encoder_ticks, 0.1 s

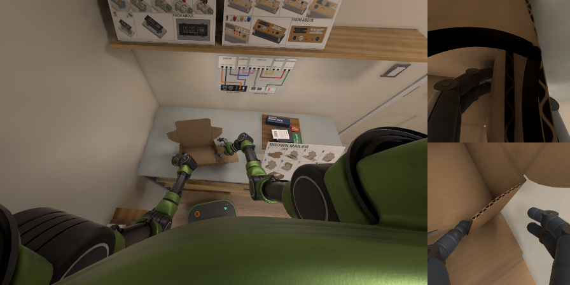R joints 8 8 62 43 -87 -15, 536 -125 35, 55 55 -63, 83 -43 35, 80, tips 0 -49 146, 12 48 146, -12 48 146. L joints -26 -2 75 -56 -71 -30, 521 146 27, 62 0 -79, -1 100 -1, 4, tips 0 6 141, 12 -14 145, -12 -15 145. Torso joints 758. Base. Camera 95 -12 965, 46 -8 -88, -18 -98 0
2142,2133,2757,2533,1054,1876,80,0,-49,146,12,48,146,-12,48,146,1757,2020,2897,1414,1238,1702,4,0,6,141,12,-14,145,-12,-15,145,758,0,0,2048

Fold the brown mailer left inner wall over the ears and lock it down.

2176,2129,2760,2512,1034,1854,93,0,-59,144,12,50,146,-12,50,146,1762,2021,2893,1412,1236,1703,0,0,-7,134,12,-1,140,-12,3,138,758,2,13,2048
